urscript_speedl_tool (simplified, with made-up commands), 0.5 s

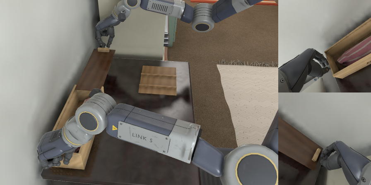R -146 536 964, -4 100 0, -99 -4 10, 4, tips 15 37 124, 23 56 126, 6 56 125, -10 40 66, -22 39 60. L -203 557 382, -4 100 1, 99 4 -10, 4, tips 15 -37 125, 23 -56 125, 6 -56 125, -9 -41 66, -21 -39 60. Base. Camera 626, 0 64 76, 100 0 0

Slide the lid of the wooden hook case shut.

right: speedl(in_tool([0.092, -0.001, -0.001, 0.00, 0.00, 0.00]), a=5)
right: rq_move(245)
right: set_thumb([0.000, 0.000, 0.000])
right: set_index([0.000, 0.000, 0.000])
right: set_middle([0.000, 0.000, 0.000])
right: set_ring([0.000, 0.000, 0.000])
right: set_little([0.000, 0.000, 0.000])
left: speedl(in_tool([0.000, 0.000, 0.000, 0.00, 0.00, 0.00]), a=5)
left: rq_move(243)
left: set_thumb([0.000, 0.000, 0.000])
left: set_index([0.000, 0.000, 0.000])
left: set_middle([0.000, 0.000, 0.000])
left: set_ring([0.000, 0.000, 0.000])
left: set_little([0.000, 0.000, 0.000])
set_base([0.000, 0.000, 0.000])
